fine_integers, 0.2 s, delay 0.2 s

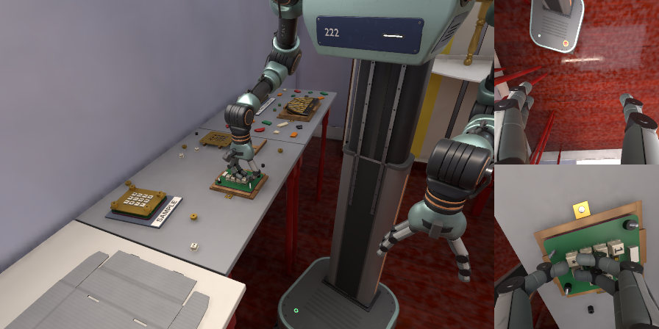R 201 -322 39, 0 0 -100, 9 -100 0, 7, tips 0 -19 130, 12 7 131, -12 3 129. L 262 250 115, 0 0 -100, -21 98 0, 126, tips 0 75 145, 12 -74 147, -12 -74 147. Base. Camera 785 293 621, -59 -61 -53, -69 72 -6
20075,-32234,3927,-31344,-1434,-13,691,0,-1885,13025,1151,718,13148,-1151,313,12932,26208,24980,11540,-3349,31235,34,12610,0,7514,14544,1152,-7408,14653,-1151,-7408,14653,0,0,0

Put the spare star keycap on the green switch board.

20498,-32074,4588,-31346,-1295,-10,3391,0,-3188,13131,1152,2726,13121,-1151,2139,13025,26196,24970,11548,-3348,31231,25,12610,0,7515,14544,1151,-7410,14652,-1152,-7410,14652,-5,12,0
